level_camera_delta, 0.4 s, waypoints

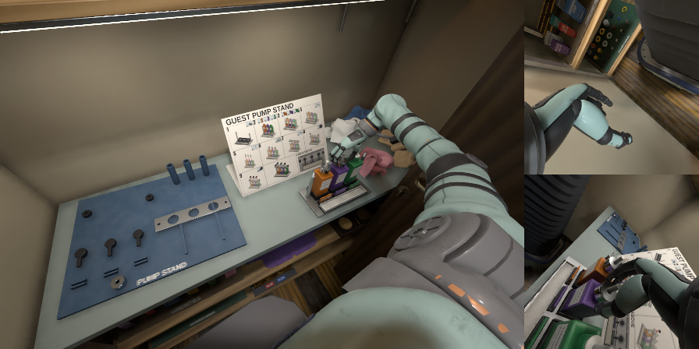R 288 501 528, -1 100 0, -97 -1 -23, 43, tips 12 11 105, 20 67 105, 5 67 105. L -289 871 -236, 5 85 -53, 41 -50 -76, 39, tips 13 -4 104, 12 -75 105, 6 -36 62. Base. Head -31 46. Camera 1483, 1 74 67, 100 -2 0

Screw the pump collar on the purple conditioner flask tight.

R499499501500438499501t500500500i500500500 L499500500500500500501t500500500i500500500m500500500 B500500500
